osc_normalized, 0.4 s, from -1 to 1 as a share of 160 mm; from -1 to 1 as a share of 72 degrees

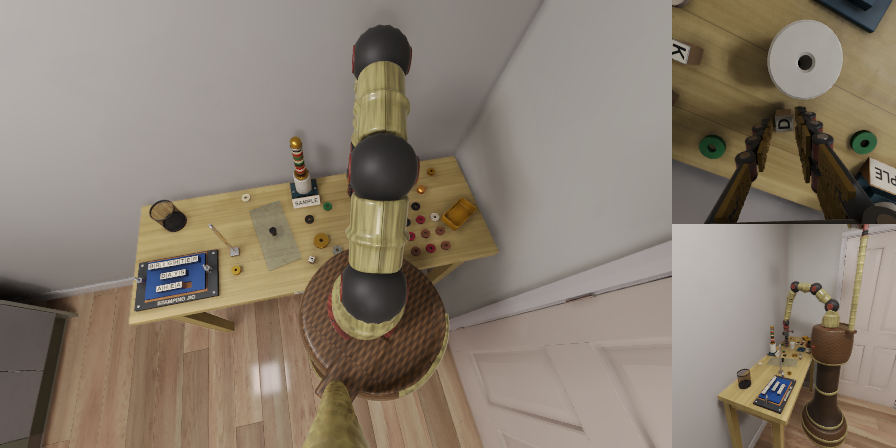R 334 -416 49, -1 2 -100, 23 97 1, 29. Camera 15 135 1071, 26 -34 -90, -79 -62 0

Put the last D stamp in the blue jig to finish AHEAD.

[-0.003, 0.004, -0.032, 0.000, 0.000, 0.000, 0.57]
